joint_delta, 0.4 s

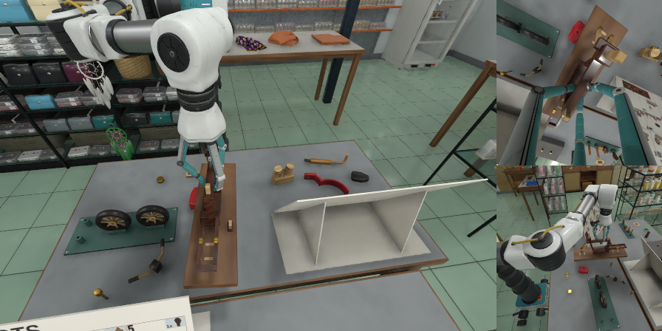R joints 90 9 -82 70 86 -97 -25, 674 28 1027, 0 0 -100, 7 100 0, 6, tips 0 -9 200, 8 6 198, -8 6 198. Torso joints 394. Base. Camera 1018 71 1411, -71 9 -69, 12 99 0

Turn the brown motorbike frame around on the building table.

R503493499499500497505497t500518493i499489497m501489498 B449528506
